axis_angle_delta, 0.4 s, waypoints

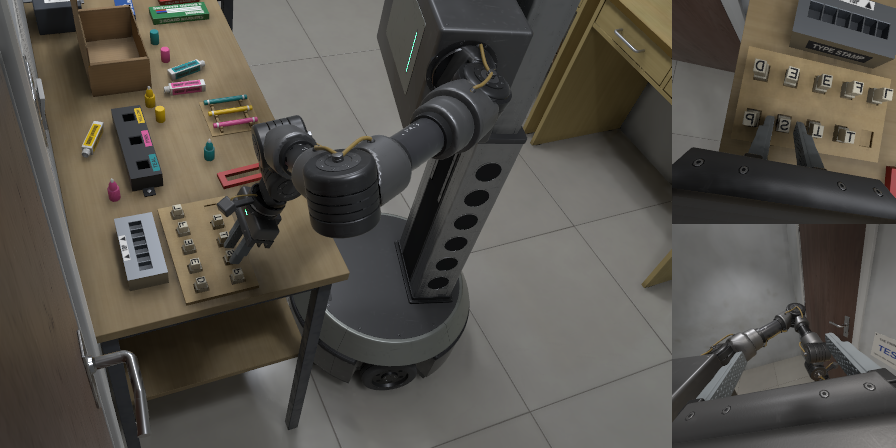R 315 65 495, -4 100 -7, 100 4 6, 110. L 478 332 39, 39 10 -92, 22 -97 -1, 29. Base. Camera 535 1114 1070, -20 -62 -76, -98 14 14

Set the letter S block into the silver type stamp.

right position: 0.0 0.0 0.0
left position: 0.1 0.0 -0.3; rotation: -0.12 -0.22 0.97 0.5; gripper: 1.2
base: 0.0 0.0 0.0
